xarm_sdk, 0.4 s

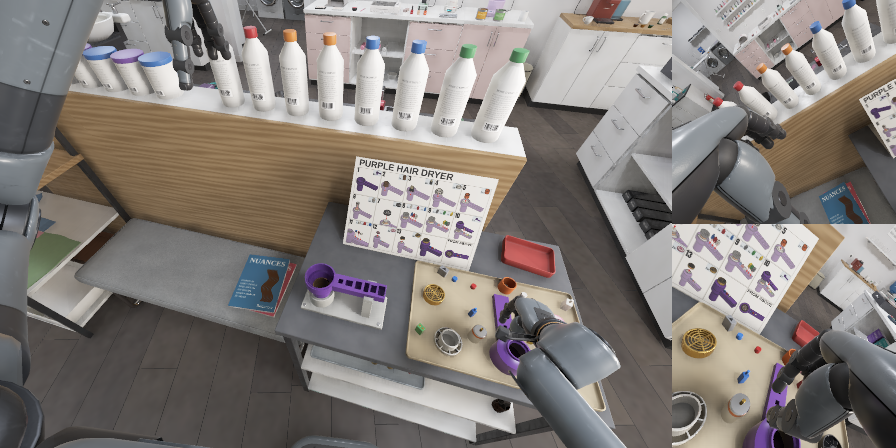R 412 -351 999, 6 2 -100, 94 -33 5, 6, tips 17 31 124, 25 62 125, 6 44 75, -13 40 67. L 562 251 1471, 0 0 -100, -100 0 0, 96, tips 17 13 122, 29 -106 123, 6 -107 125, -18 -107 121. Base. Camera 128 8 1625, 66 7 -75, 10 -99 0
right.set_servo_cartesian([411.9, -350.9, 999.1, 177.0, -2.1, 70.9])
right.set_gripper_position(50)
right.move_thumb(16.8, 30.6, 123.5)
right.move_index(24.8, 61.7, 125.0)
right.move_middle(5.6, 43.8, 74.7)
right.move_ring(-13.1, 40.1, 66.7)
left.set_servo_cartesian([561.7, 250.5, 1470.6, 180.0, 0.0, -90.0])
left.set_gripper_position(850)
left.move_thumb(16.8, 12.6, 122.0)
left.move_index(29.1, -106.0, 123.5)
left.move_middle(5.6, -106.9, 124.6)
left.move_ring(-18.0, -107.0, 121.0)
base.move(0.0, 0.0, 0.0)

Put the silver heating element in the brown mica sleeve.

right.set_servo_cartesian([388.5, -448.3, 985.9, 176.4, -2.1, 60.4])
right.move_thumb(16.9, 30.6, 123.6)
right.move_index(24.7, 61.9, 125.0)
right.move_middle(5.6, 43.7, 74.7)
left.set_servo_cartesian([561.8, 250.7, 1471.0, 180.0, 0.0, -90.0])
